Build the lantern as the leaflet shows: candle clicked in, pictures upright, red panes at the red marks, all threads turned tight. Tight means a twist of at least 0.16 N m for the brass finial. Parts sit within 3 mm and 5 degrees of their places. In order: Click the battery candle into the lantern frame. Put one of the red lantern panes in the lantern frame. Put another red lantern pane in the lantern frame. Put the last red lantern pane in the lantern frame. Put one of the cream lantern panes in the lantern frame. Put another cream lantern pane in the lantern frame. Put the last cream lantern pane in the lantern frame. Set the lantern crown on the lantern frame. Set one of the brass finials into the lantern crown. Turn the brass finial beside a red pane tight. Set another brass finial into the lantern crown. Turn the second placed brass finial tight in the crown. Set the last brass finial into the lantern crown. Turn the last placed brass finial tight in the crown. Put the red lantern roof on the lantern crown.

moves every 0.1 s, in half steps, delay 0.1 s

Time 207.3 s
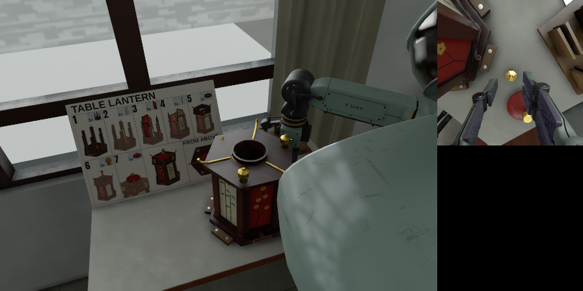C538 R543646407500600500533500594043e620593361

hold
hold
hold
hold
R499524502500508500497
R498546506500514500488
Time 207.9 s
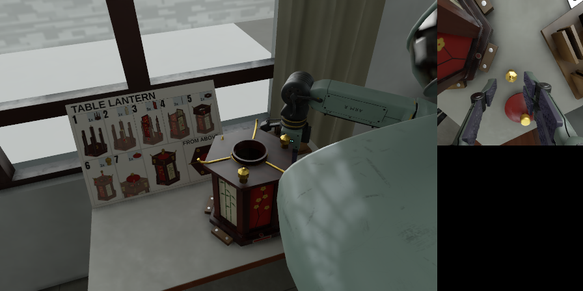C538 R543646407500600500531500595045e620594361

R499554504
R499546502502504501500
R500528500
hold
hold
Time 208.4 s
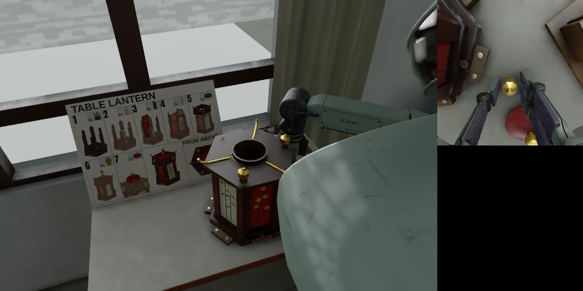C538 R543657407500600500537500593033e621599362

R500500500500500500486
hold
hold
hold
hold
hold
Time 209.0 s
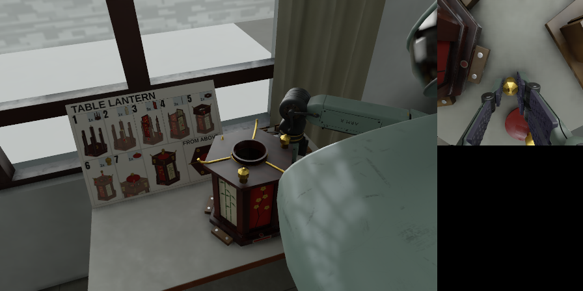C538 R543657407500600500537500593022e621599361

R500500500500500500495
hold
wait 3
R500464500
R500426500
R500402500
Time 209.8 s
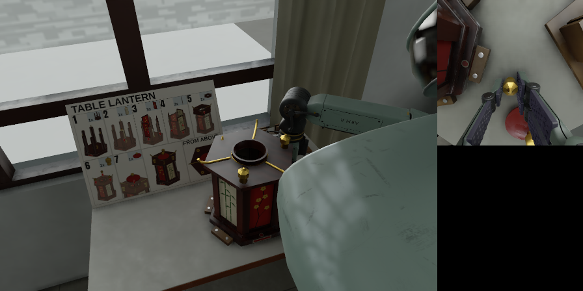C538 R543655407500600500537500593022e621598361

R498394499
R498390501
R496392499498492499500
R496402499498470499500e482448499
R496414501500446500500e482450497
